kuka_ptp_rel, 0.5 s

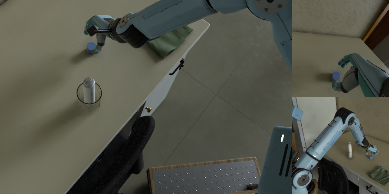R joints -39 50 19 97 70 -23 -36, 689 513 807, -7 33 -94, 98 20 0, 58, tips 15 10 125, 23 83 126, 6 83 125, -10 40 66, -21 39 60. Torso joints 575. Camera 90 551 1750, 37 -18 -91, -13 -98 14

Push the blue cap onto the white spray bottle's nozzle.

PTP_REL {A1 0.07, A2 2.84, A3 0.62, A4 -0.44, A5 -4.59, A6 -1.90, A7 3.73}
GRIP(46.2)
SET_thumb({thumb_x 0.1, thumb_y 5.4, thumb_z -0.5})
SET_index({index_x 0.0, index_y -3.5, index_z 0.0})
SET_middle({middle_x 0.0, middle_y -4.7, middle_z 0.0})
SET_ring({ring_x 0.1, ring_y 0.6, ring_z 0.0})
